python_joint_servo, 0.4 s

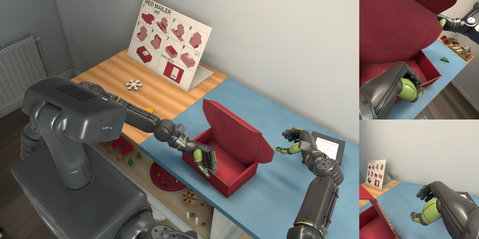R joints 62 43 -54 63 119 -46 -9, 647 -201 1014, 0 76 -65, 95 19 24, 45, tips 15 17 125, 21 77 126, 4 77 125, -13 77 122, -28 79 109. L joints 69 35 -97 99 87 -13 56, 445 -64 912, -35 -78 -51, -93 36 10, 0, tips 16 -34 123, 18 -48 124, 4 -48 124, -12 -48 122, -27 -49 109. Torso joints 438. Base. Camera -141 -454 1893, 51 47 -72, 68 -74 0
right.servo_j([1.082, 0.754, -0.943, 1.103, 2.070, -0.807, -0.150])
right.gripper.move(0.045)
right.move_thumb(0.015, 0.017, 0.125)
right.move_index(0.021, 0.077, 0.126)
right.move_middle(0.004, 0.077, 0.125)
right.move_ring(-0.013, 0.077, 0.122)
right.move_little(-0.028, 0.079, 0.109)
left.servo_j([1.197, 0.614, -1.688, 1.723, 1.515, -0.223, 0.972])
left.gripper.move(0.000)
left.move_thumb(0.016, -0.034, 0.123)
left.move_index(0.018, -0.048, 0.124)
left.move_middle(0.004, -0.048, 0.124)
left.move_ring(-0.012, -0.048, 0.122)
left.move_little(-0.027, -0.049, 0.109)
torso.move(0.438)
base.move(0.000, 0.000, 0.000)

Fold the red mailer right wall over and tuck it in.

right.servo_j([1.086, 0.749, -0.943, 1.094, 2.070, -0.812, -0.151])
right.move_thumb(0.016, 0.016, 0.125)
right.move_index(0.021, 0.076, 0.125)
right.move_middle(0.004, 0.077, 0.126)
left.servo_j([1.175, 0.607, -1.674, 1.701, 1.517, -0.223, 0.959])
left.move_thumb(0.019, -0.061, 0.112)
left.move_index(0.019, -0.033, 0.118)
left.move_middle(0.005, -0.040, 0.121)
left.move_ring(-0.011, -0.044, 0.120)
left.move_little(-0.028, -0.049, 0.109)
torso.move(0.437)
